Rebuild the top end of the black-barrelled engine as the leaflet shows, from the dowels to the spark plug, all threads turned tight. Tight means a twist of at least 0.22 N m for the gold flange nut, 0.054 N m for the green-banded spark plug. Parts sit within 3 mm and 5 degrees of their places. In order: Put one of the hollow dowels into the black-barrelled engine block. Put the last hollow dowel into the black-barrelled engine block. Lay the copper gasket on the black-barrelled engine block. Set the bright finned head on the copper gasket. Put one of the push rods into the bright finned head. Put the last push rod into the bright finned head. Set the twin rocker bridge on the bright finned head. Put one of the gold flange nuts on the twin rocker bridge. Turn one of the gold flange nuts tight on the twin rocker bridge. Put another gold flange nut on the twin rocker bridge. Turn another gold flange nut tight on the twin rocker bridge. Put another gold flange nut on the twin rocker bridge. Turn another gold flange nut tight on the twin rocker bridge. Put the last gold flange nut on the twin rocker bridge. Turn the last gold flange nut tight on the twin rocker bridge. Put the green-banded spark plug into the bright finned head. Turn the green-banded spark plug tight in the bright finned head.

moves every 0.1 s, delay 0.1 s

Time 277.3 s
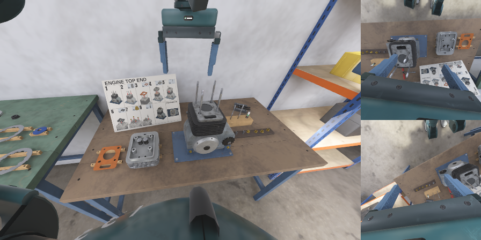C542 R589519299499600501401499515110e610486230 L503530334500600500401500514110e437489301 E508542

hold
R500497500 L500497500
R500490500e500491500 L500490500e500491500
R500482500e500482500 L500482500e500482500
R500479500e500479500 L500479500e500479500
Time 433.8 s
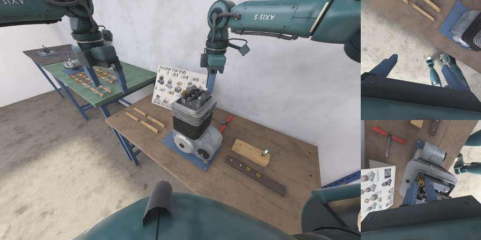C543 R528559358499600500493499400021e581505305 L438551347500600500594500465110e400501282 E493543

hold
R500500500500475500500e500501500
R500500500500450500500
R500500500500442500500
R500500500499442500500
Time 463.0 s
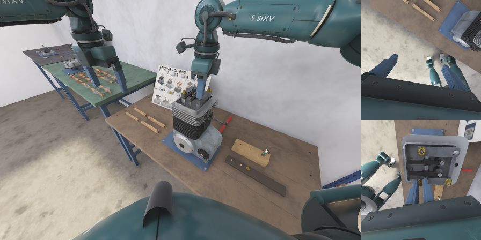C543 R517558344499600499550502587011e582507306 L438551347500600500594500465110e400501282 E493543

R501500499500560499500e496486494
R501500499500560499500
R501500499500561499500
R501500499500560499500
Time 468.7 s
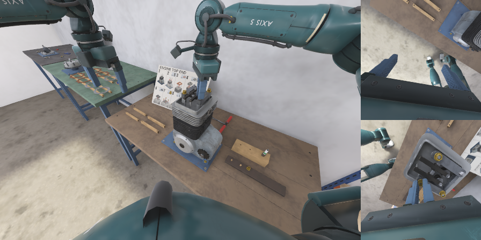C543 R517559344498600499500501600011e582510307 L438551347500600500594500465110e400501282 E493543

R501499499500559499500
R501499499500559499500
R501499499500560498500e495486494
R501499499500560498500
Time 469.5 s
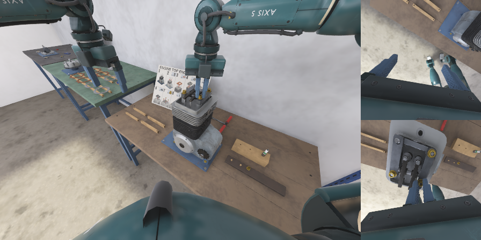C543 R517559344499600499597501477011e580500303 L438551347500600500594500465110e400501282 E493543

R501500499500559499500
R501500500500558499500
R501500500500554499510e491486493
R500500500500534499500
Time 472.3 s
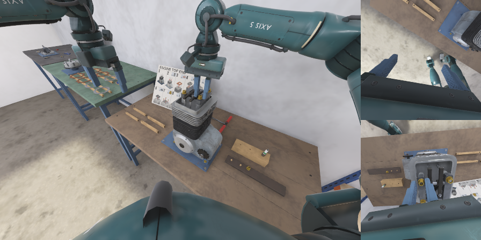C543 R517559344499600499408500539021e583514309 L438551347500600500594500465110e400501282 E493543

R500501500500442500500e500505502
R500500500499442500500
R500499500499446500487
R500500500500465500500
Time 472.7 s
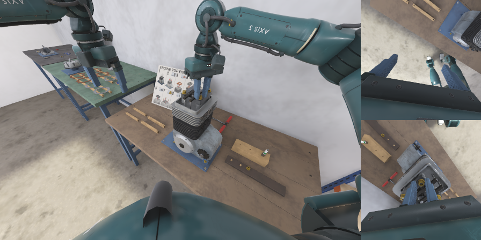C543 R517559344499600499412499453021e583518310 L438551347500600500594500465110e400501282 E493543

hold
hold
R501501501500504500500
R501501501500525499496
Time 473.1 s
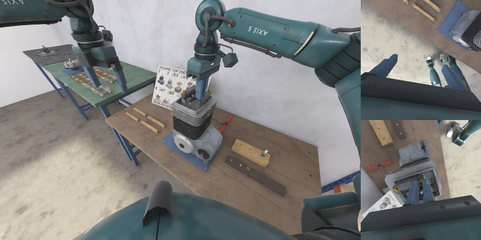C543 R517559344499600499430498428011e583519310 L438551347500600500594500465110e400501282 E493543

R501501500500547499500e500492497
R501501500501558500500
R501501500501560500500
R501501500500560499500
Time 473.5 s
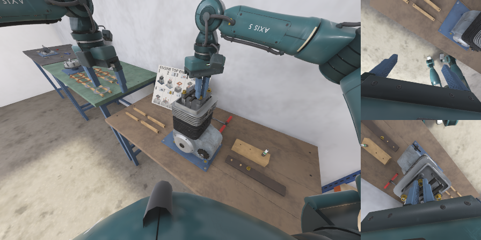C543 R517559344499600499402499479011e583516310 L438551347500600500594500465110e400501282 E493543

R501500500500560499500e499491497
R501500500500560500500
R501500500500559500500
R501500500500559499500e499489496
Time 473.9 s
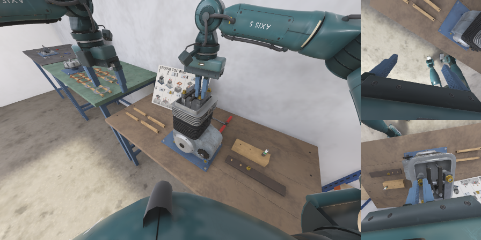C543 R517559344499600499423500563011e583513308 L438551347500600500594500465110e400501282 E493543

R501500500500560499500
R501500500501560499500
R501500499500560499500
R501500499500559499500e498488495
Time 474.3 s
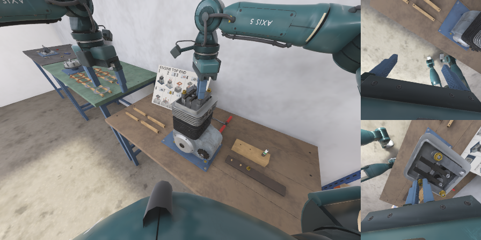C543 R517559344499600499501501600011e582509307 L438551347500600500594500465110e400501282 E493543

R501500499500559499500
R501500499500559499500
R501500499500559499500
R501500499500560499500e496487494
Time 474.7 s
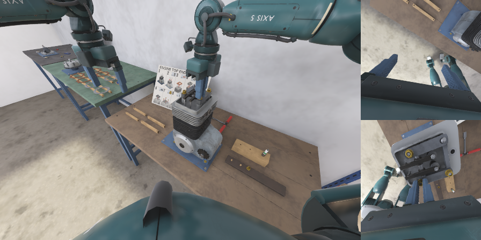C543 R517559344499600499578502562011e581505305 L438551347500600500594500465110e400501282 E493543

R501501499500559499500
R501501499500560499500
R501501499500560499500
R501501499500560499500e493485493
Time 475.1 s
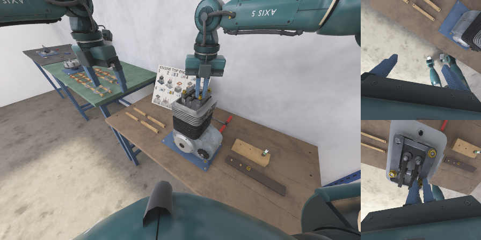C543 R517559344498600499597501478011e580500303 L438551347500600500594500465110e400501282 E493543

R501501500500559499500
R501501500500559499500
R501501500500555499510
R501501500500534499500
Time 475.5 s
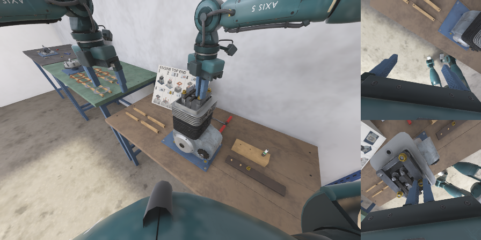C543 R517559345499600499542500409011e577495300 L438551347500600500594500465110e400501282 E493543

hold
hold
R499499500500500500500
hold
hold
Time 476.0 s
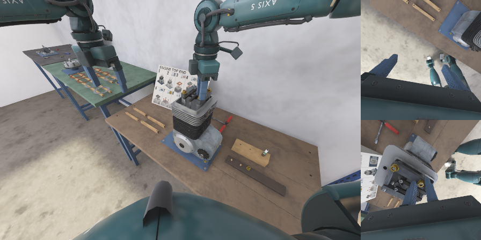C543 R517559344499600499513499401021e576493299 L438551347500600500594500465110e400501282 E493543

hold
R500500500500475500500
R500500500499450500500
R500500500499442500500e506511506
R500500500500441501500
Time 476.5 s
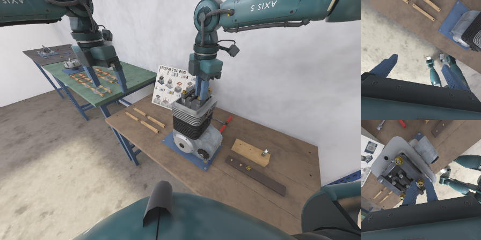C543 R517559344500600499548499412021e577495301 L438551347500600500594500465110e400501282 E493543

R500500500500441501500
R500500500499442500500
R500500500499442500500
R500500499500441501500e503509504
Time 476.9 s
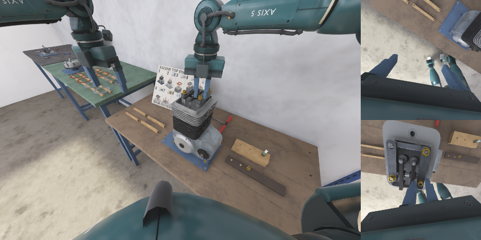C543 R517559344499600499599500483021e580501304 L438551347500600500594500465110e400501282 E493543

R500500499500441501500
R500500500500441500500
R500501500500441500500
R500501500499442500500e502509504
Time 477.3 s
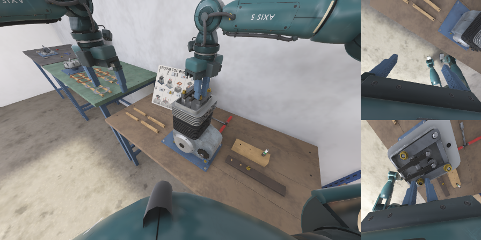C543 R517559344499600499575501566021e581505305 L438551347500600500594500465110e400501282 E493543

R500500500499442500500
R500500500500441500500
R500500500500441500500
R500500500499441500500e501507502
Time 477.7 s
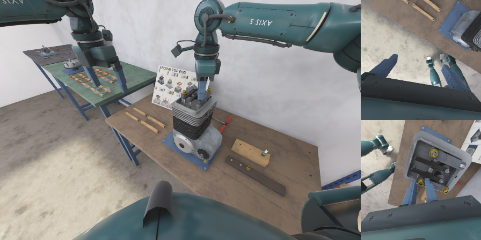C543 R517559344500600499495501600021e582510307 L438551347500600500594500465110e400501282 E493543

R500500500499442500500
R500500500499441500500
R501500500499441501500
R501500501500441501500e501506502
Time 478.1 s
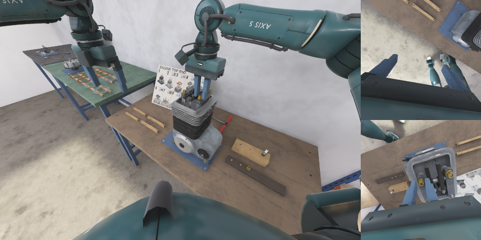C543 R517559344500600499419500559021e582514309 L438551347500600500594500465110e400501282 E493543

R500501501500441500500
R499500500500440500500
R500500500500442500500
R500500500500446500487e499504502
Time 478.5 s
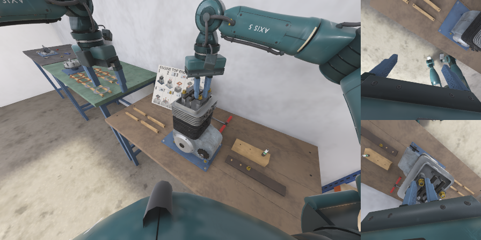C543 R517559344499600499404499473021e583517310 L438551347500600500594500465110e400501282 E493543

R500500500500466500500
hold
hold
R501500500500504499500
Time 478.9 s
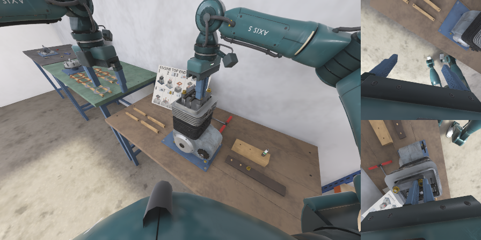C543 R517559344499600499430499428011e583519310 L438551347500600500594500465110e400501282 E493543

R501500500500525499496
R501501500500548500500
R501501500500557500500e501492497
R501500500500558500500
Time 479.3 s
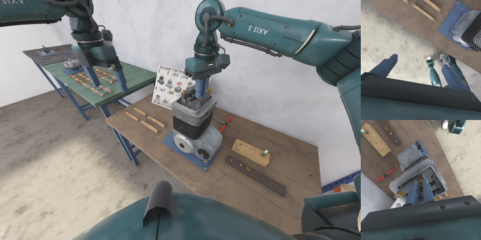C543 R517559344499600499409499459011e583518310 L438551347500600500594500465110e400501282 E493543

R501500500500559499500
R501500500500560499500
R501500500500559500500e500491497
R501500500501559500500
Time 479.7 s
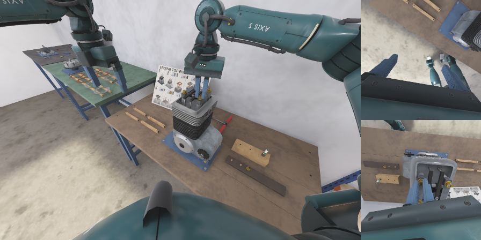C543 R517559344499600499411500545011e582515309 L438551347500600500594500465110e400501282 E493543

R501500500501559499500
R501500500500560499500e499490496
R501500500500559499500
R501500499500559499500
